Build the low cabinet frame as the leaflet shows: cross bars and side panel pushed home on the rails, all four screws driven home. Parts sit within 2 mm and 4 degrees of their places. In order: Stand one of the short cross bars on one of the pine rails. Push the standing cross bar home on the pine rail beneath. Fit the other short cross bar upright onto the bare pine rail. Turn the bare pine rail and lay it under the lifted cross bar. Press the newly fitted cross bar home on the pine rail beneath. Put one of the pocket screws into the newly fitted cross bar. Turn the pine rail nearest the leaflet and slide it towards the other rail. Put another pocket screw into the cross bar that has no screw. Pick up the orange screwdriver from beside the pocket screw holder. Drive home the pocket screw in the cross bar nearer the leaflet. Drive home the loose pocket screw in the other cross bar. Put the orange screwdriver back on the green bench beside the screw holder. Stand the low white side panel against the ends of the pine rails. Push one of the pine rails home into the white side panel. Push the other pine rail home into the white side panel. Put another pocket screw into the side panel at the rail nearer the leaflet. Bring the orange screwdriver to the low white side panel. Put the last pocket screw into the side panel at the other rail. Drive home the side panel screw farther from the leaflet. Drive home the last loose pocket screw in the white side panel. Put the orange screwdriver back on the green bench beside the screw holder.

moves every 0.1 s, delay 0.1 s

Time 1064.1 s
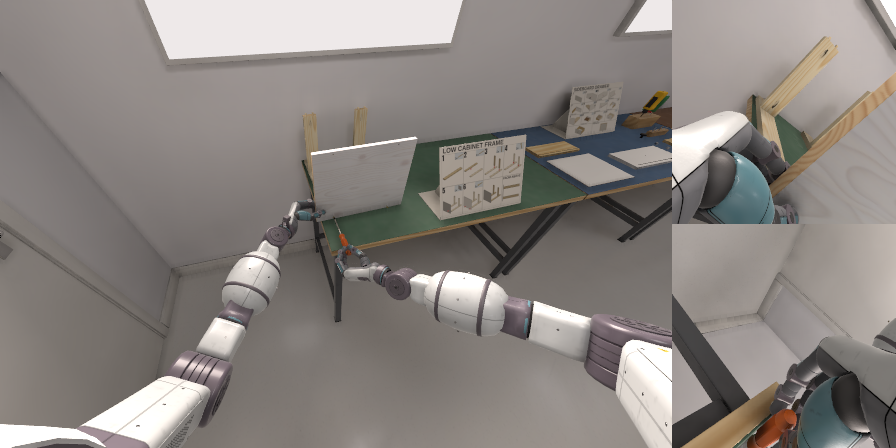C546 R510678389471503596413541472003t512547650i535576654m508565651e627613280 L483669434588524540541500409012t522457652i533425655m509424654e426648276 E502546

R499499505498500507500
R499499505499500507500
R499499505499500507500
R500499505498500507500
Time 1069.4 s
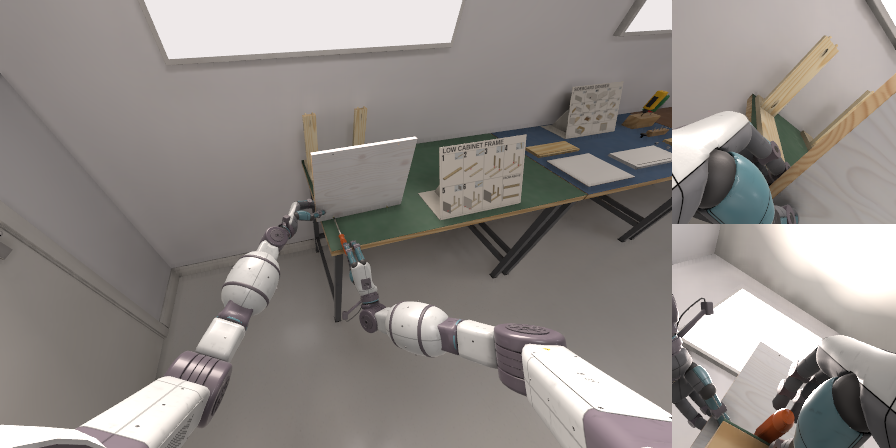C546 R510679389470503595500400503030t520533653i534585655m509582654e596632285 L483669433588524540541500409012t521458653i533426655m509425654e426648276 E502546

Re500508488
Re499513481
Re498515478
Re496516478
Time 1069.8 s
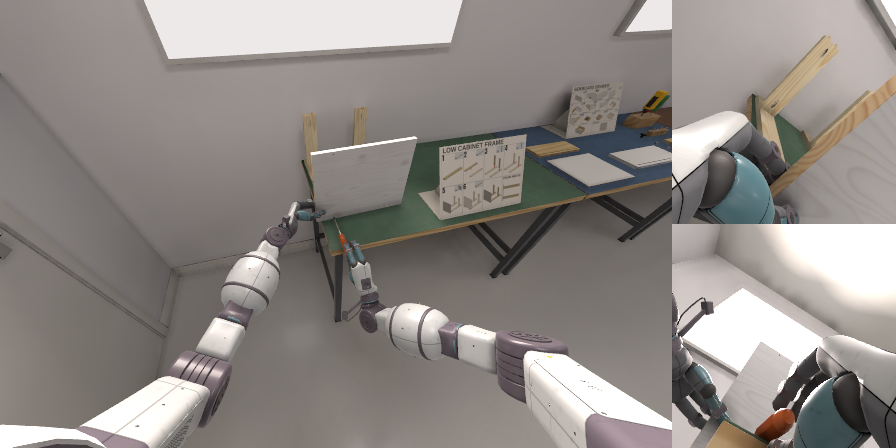C546 R510679389470503595500400503029t521533653i533583655m509583654e595635281 L483669433588524540541500409012t521458653i533426654m509425654e426648276 E502546

Re495515478
Re494515478
Re492514479
Re491514479
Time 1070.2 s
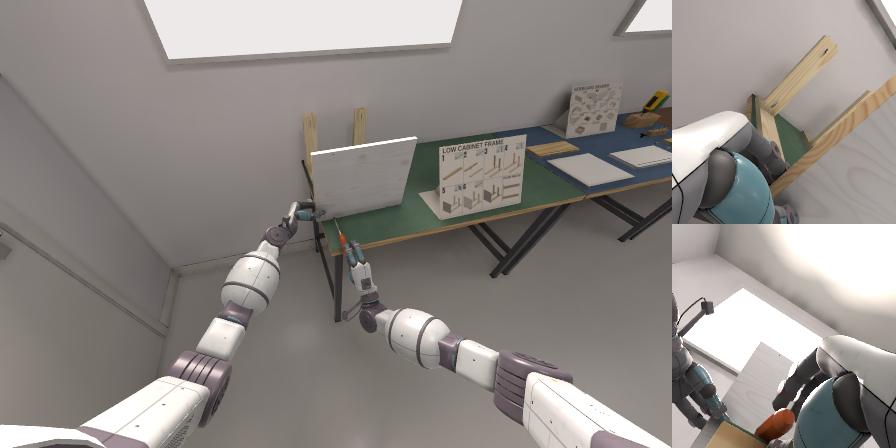C546 R510679389470503595500400503029t521533653i533583655m509583654e594641272 L483669433588524540541500409012t521458653i533426654m509425654e426648276 E502546

R501500497504499489500t500495501i500504500m500505501e501508481
R502501492510499468500t500492501i500507500m500507501
R505500489516498452500
R506499488518498445500
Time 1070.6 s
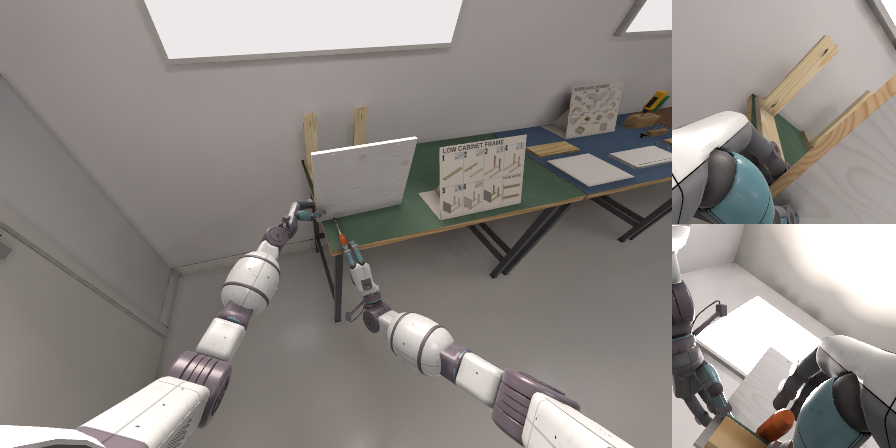C546 R511679388470503595482402497036t521530653i533587655m509587655e595644265 L484669433588524540541500409012t521458653i533426654m509425654e426648276 E502546

R505499488518497444500e556465504
R504499487517497443500e554463503
R503499490517497443500e548464503
R502500494517497443500e539468503
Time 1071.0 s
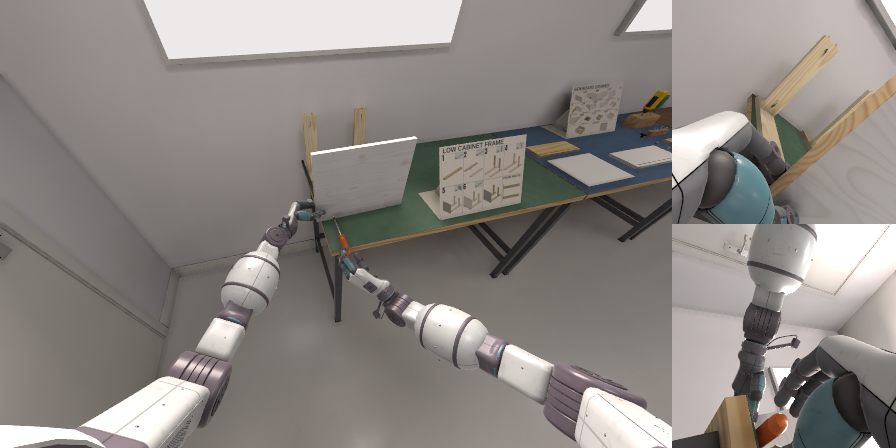C546 R512679383471502596420445477044t521526654i533590655m509590655e615632265 L483669433588524540541500409012t521458653i533426654m509425654e425648276 E502546

R501500497516497444500e529473504 L501501500
R500499499516497444500
R499500499516498444500
R499500499516498444500
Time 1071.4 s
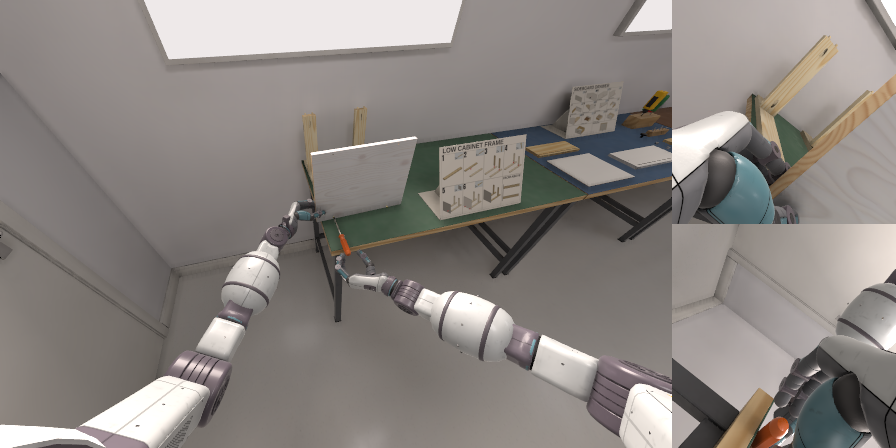C546 R512679382471501596407523471044t521526654i533590655m509590655e627623265 L483669434588524540541500409012t521458653i533426654m509425654e425648276 E502546

R500500499516499444500
R500499500516500444500e488500519
R499501499516500444500
R498500499517500444500
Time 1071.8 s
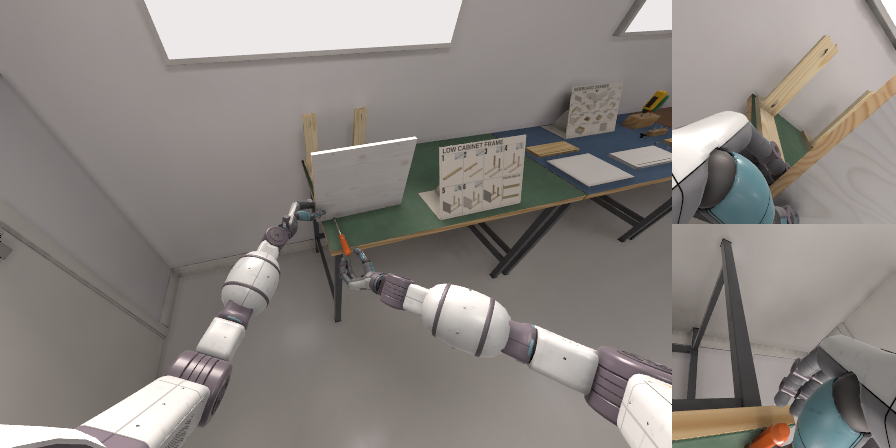C546 R513680382469500595453587485044t521526654i533590655m509590655e625622269 L483669434588524540541500409012t521458653i533426654m509425654e425648276 E502546

R499500500517501444500
R498501499517501445500
R497501502517501445500
R496502506518501444500
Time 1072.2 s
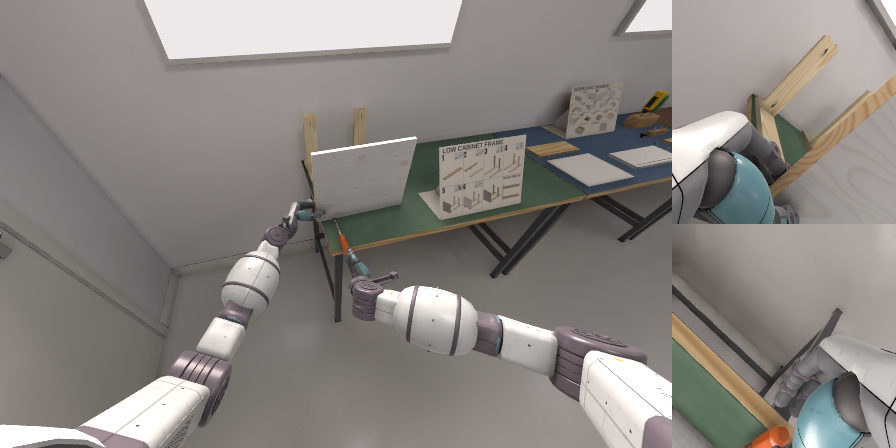C546 R513679382469501595528595509044t521526654i533590655m509590655e614624280 L483669434588524540541500409012t521458653i533426654m509425654e426648276 E502546

R495502509518502444500
R495502510518502444500
R495502510518501445500
R495502511518501445500
